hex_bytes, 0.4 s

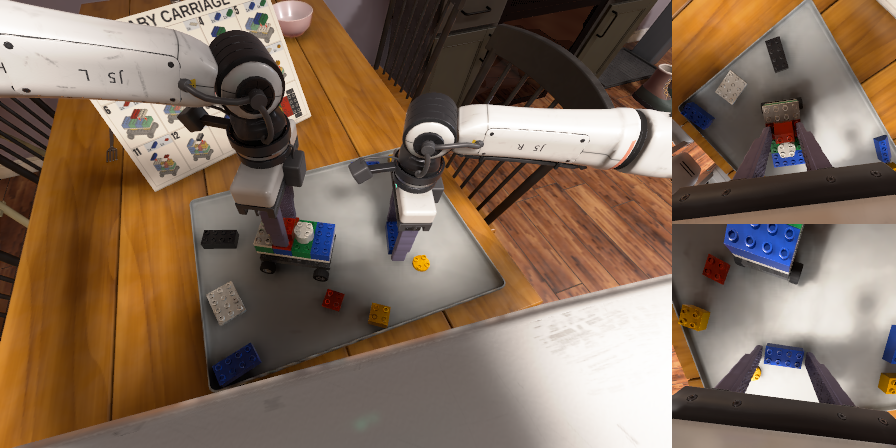R 116 508 305, 0 100 0, 0 0 100, 76. L -85 425 273, 0 100 0, 15 0 99, 44. Base. Head -14 57. Camera 1290, 0 84 55, 100 0 0

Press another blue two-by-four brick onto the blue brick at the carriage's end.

8008008008008008009787FE8007F380080080067A800800800800800
